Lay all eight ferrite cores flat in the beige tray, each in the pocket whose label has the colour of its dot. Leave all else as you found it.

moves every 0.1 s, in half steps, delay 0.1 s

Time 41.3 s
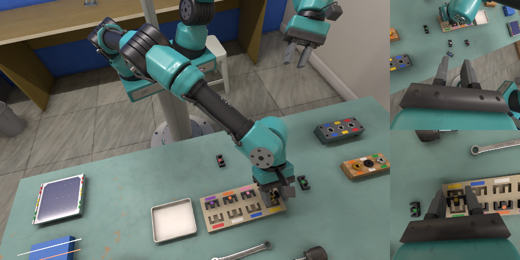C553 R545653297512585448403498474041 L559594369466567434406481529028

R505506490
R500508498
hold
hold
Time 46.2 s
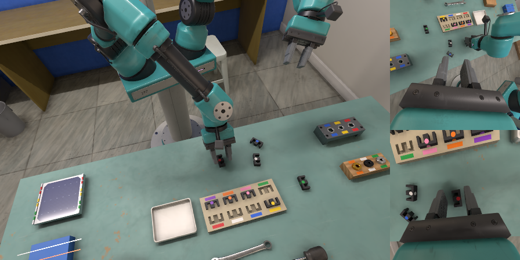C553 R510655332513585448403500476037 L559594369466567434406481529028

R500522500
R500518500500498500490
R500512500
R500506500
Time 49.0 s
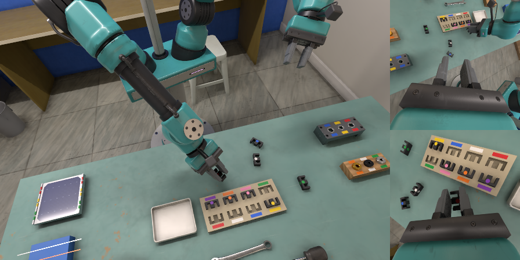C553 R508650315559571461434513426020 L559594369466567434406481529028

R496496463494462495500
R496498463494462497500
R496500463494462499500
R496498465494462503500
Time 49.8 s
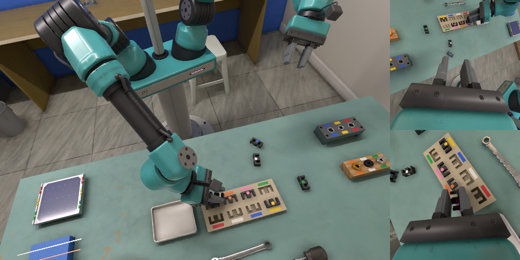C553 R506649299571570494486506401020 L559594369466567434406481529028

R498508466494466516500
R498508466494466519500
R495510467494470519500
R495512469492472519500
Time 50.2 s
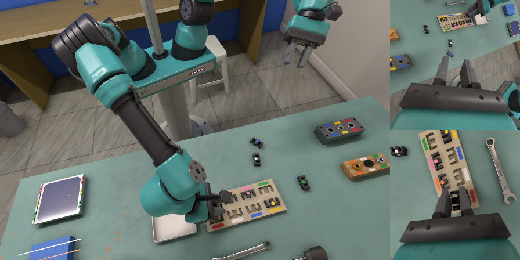C553 R506651292562578508511501401020 L559594369466567434406481529028

R498514478494480516500
R501510488497490510500
R501508494
R500506498
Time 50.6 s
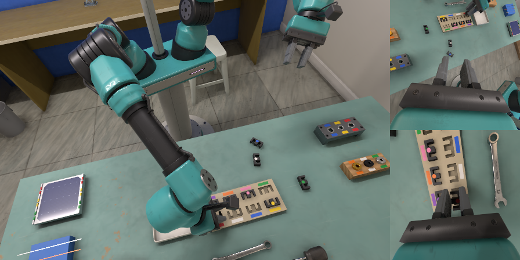C553 R505654288552584512524499403020 L559594369466567434406481529028

R500504500500500500500
R500502500
hold
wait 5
R504502502
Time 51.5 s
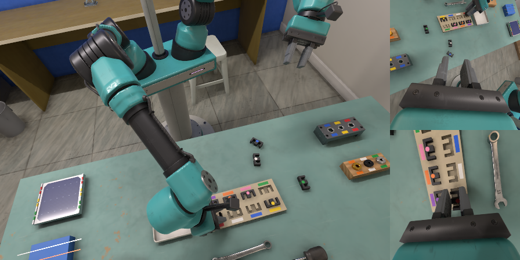C553 R505654288552584512524499403020 L559594369466567434406481529028

R508504503
R506508503
R502510500
hold
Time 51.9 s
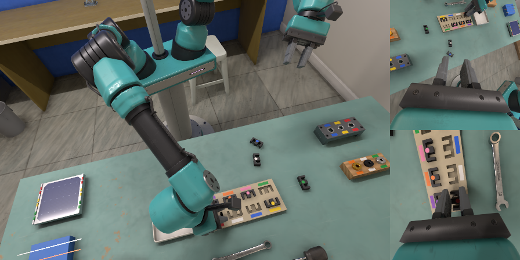C553 R506656288552584512524499403020 L559594369466567434406481529028

R500502500
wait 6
R500502500
R500504500
R500508500
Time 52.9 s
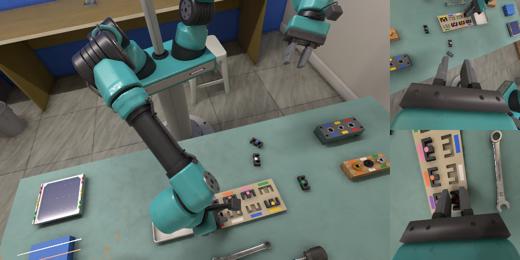C553 R506656288552584512524499403020 L559594369466567434406481529028

R500510500
R500512500
R500508500
hold
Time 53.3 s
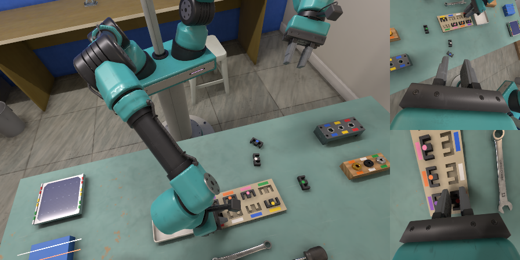C553 R506658288552584512524499403020 L559594369466567434406481529028

hold
R500500500500500500510
R500500500500500500508
hold
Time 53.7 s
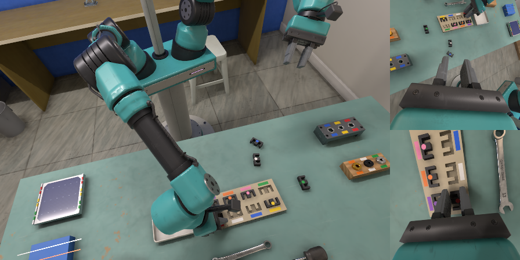C553 R506659288552584512524499403026 L559594369466567434406481529028

hold
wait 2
R500488500
R502476500500500500530
R510476503
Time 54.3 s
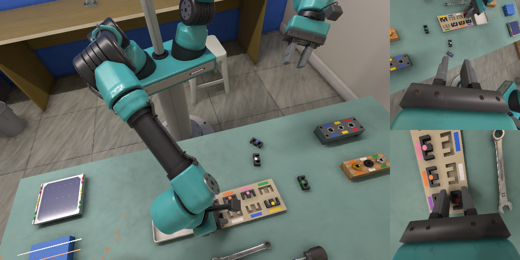C553 R506657288552584512524499403029 L559594369466567434406481529028

R523486508
R556490522500502498500
R585488531501504494500
R597488534503504494500
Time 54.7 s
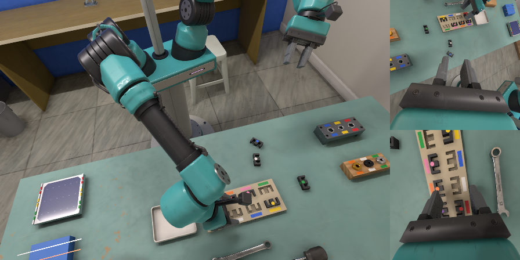C553 R515654292553584512523499403058 L559594369466567434406481529028

R599492534503504494500
R599496534501504494500
R597496534501506492500
R599498534501506492500
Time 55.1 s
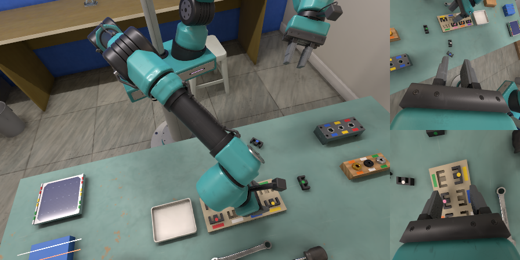C553 R536652299557581511520500402058 L559594369466567434406481529028

R599500534501504494500
R597502534501504494500
R597504534501504492500
R597508534501506492500
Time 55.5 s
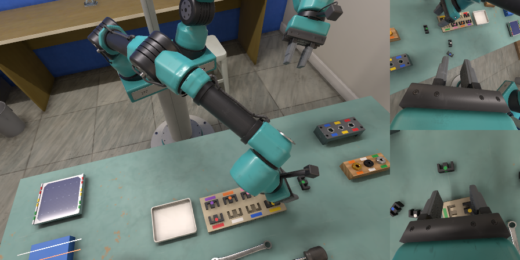C553 R558652307562578510516500401058 L559594369466567434406481529028

R593510534501506494500
R566510523
R537508512500502496500
R516504506
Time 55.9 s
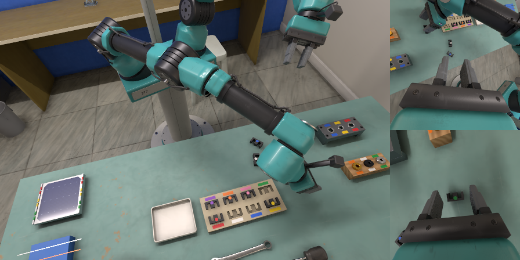C553 R575654313564576508513500401058 L559594369466567434406481529028

hold
hold
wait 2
R500510500
R500518502
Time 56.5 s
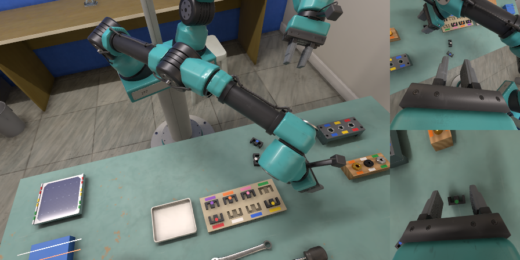C553 R576654314566575508512500401058 L559594369466567434406481529028

R500522502
R500518502500500500490
R500512502
R500506500
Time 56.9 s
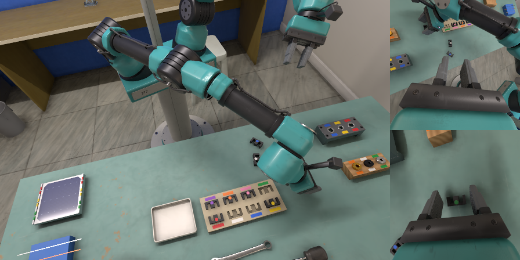C553 R576658314566575508513500401056 L559594369466567434406481529028

hold
hold
R500498500500500500460
R500500500500500500460
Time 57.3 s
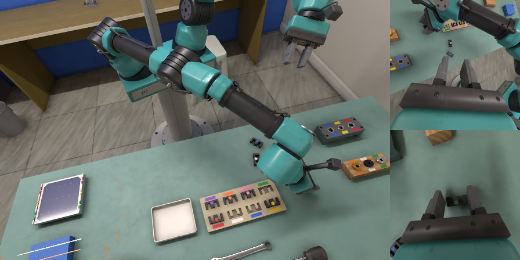C553 R576659314566575508513500401048 L559594369466567434406481529028

R500500500500500500460
R500500500500500500490
R500500500500500500490
R500500500500500500490
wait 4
R500482500
R498466500
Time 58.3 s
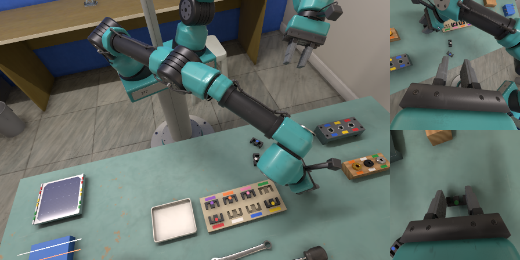C553 R576659314565575508513500401041 L559594369466567434406481529028

R492466499503504494500
R486480497505510488500
R479482492508518481500
R473486493510524477500
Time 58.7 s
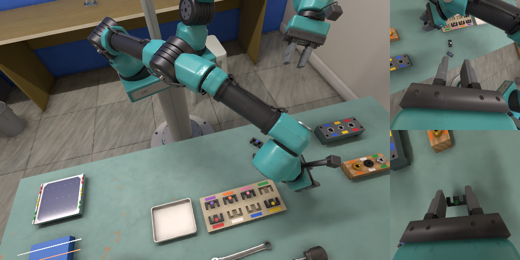C553 R574653314571571506507502400041 L559594369466567434406481529028

R469486493508528477500
R469488493506530481500
R471490493506534484500
R471494493505536488500
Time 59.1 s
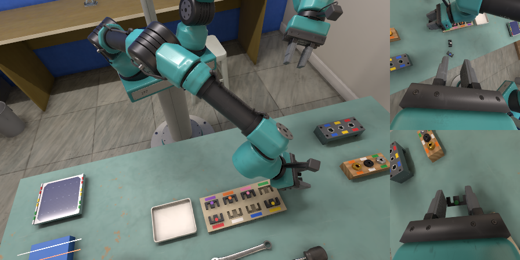C553 R567650312581558493486508401041 L559594369466567434406481529028

R471496493503536492500
R471496493501538494500
R473496493500538498500
R473498493502538502500
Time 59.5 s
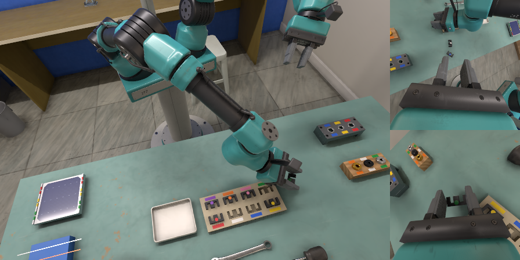C553 R561649310579554471459512410041 L559594369466567434406481529028

R475498493502538502500
R474500495502538504500
R474502495501538508500
R474502495503538510500
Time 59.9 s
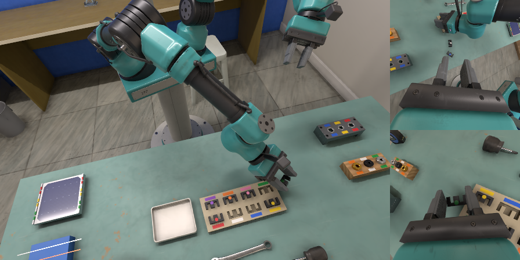C553 R555649309567556450435511425041 L559594369466567434406481529028

R475504493507536513500
R476504496507534513500
R477506494507534513500
R479506494509534513500
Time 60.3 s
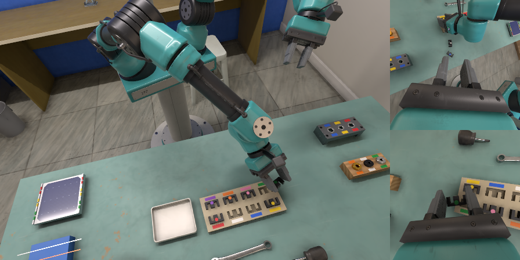C553 R549650307545563437416507447041 L559594369466567434406481529028

R477510494511534513500
R477512494513532511500
R481512494513526511500
R486512495509520509500
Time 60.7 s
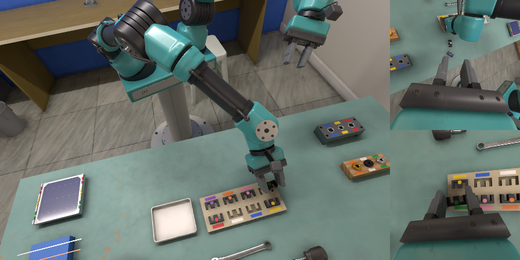C553 R544652306523572435405502469041 L559594369466567434406481529028

R494512499506510505500
R498508500502504500500
hold
hold
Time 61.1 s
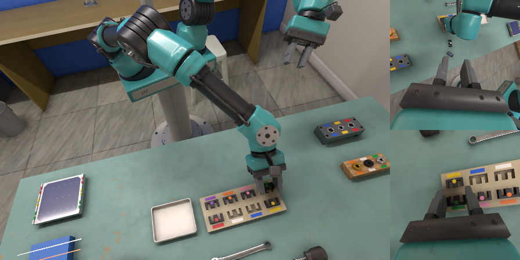C553 R543654306516575436403500476041 L559594369466567434406481529028

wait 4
R500506500
R500514500
R500514500
R500512500
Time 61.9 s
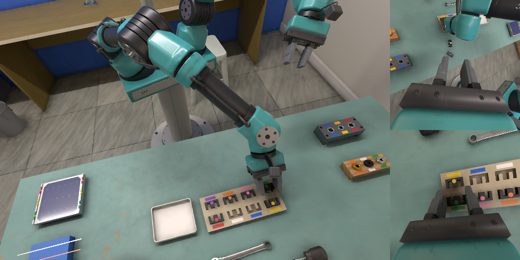C553 R543655306516575436403500476041 L559594369466567434406481529028

R500512500
R498514500
hold
R500502500
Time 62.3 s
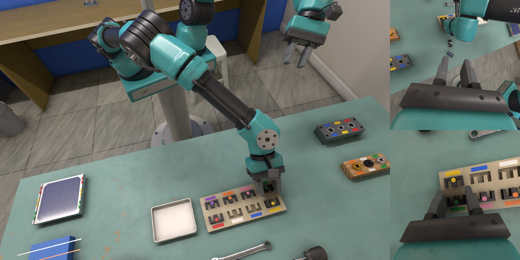C553 R543658306516575436403500476041 L559594369466567434406481529028

hold
hold
R500502500500500500510
R500502500500500500506
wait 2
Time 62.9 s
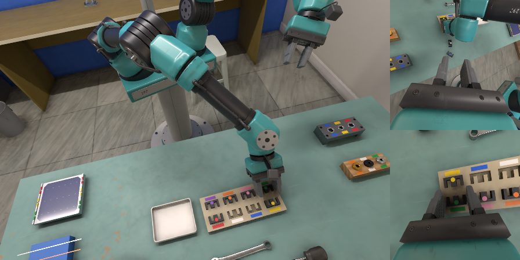C553 R543659306516575436403500476047 L559594369466567434406481529028

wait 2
R500486500 L506500499500496500500
R500474502500500500490 L516500498500490500500
R499474510502502500500 L537500494500478498500
R498484524504508500500 L553500489500468498500
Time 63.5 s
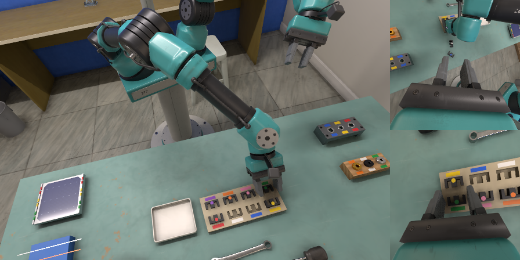C553 R543656306516575436403500476044 L561594369468567433405481526028

R496486554508518501500 L560500488500462498500
R494486582512526501500 L559500490500462498500
R492496596514530501500 L541500494500474498500
R492508596514530503500 L522500496500484498500
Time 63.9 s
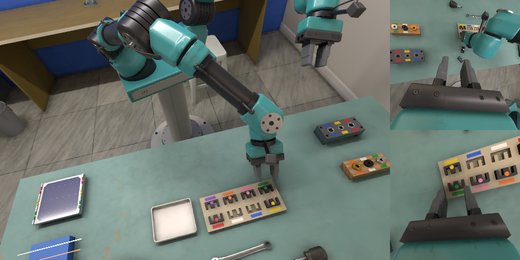C553 R542652317508579439401501488037 L573594367487568427402482501028

R495514570510522503500 L510500499
R496514538506514501500
R497510514
hold
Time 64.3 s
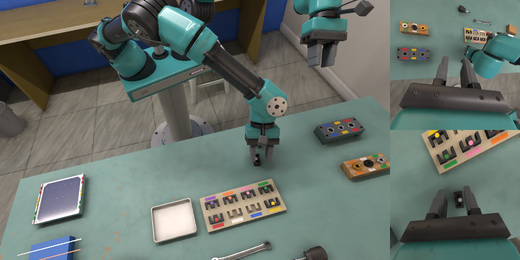C553 R540654332498583444400500504037 L576595367493568427402483494028

hold
hold
hold
R498510500
R494520499
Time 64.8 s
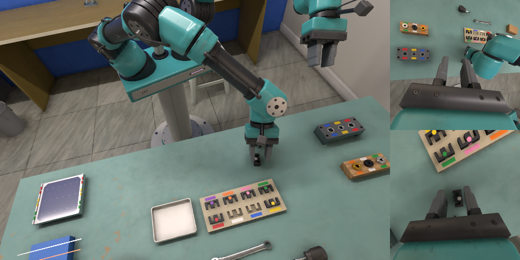C553 R540655332497583444400500505037 L576595367493568427402483494028

R494524499
R498518498500500500490
R500512500
R500506500
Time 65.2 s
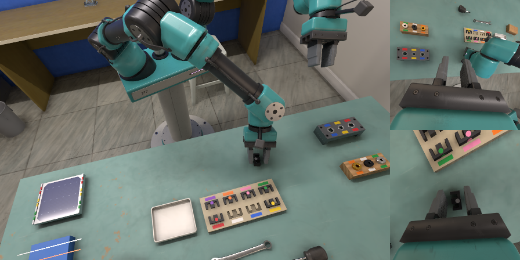C553 R539659332497583444400500505033 L576595367493568427402483494028

hold
R502500500500500500473
hold
hold
